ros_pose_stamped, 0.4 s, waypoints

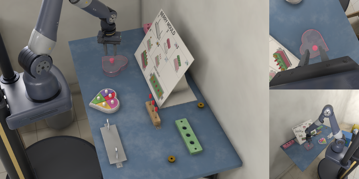R 440 115 901, -1 0 -100, -84 54 1, 35. Base. Camera -51 -1261 2063, 29 65 -70, 90 -43 -3
pose: {position: {x: 0.4398, y: 0.1154, z: 0.9013}, orientation: {x: 0.480, y: -0.877, z: -0.001, w: 0.006}}
gripper: {position: 0.0349}
base: {forward: 0.0000, left: 0.0000, turn_left: 0.000}

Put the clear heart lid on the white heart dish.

pose: {position: {x: 0.4467, y: 0.1260, z: 0.8825}, orientation: {x: 0.480, y: -0.877, z: -0.004, w: 0.004}}
base: {forward: 0.0000, left: 0.0001, turn_left: 0.000}
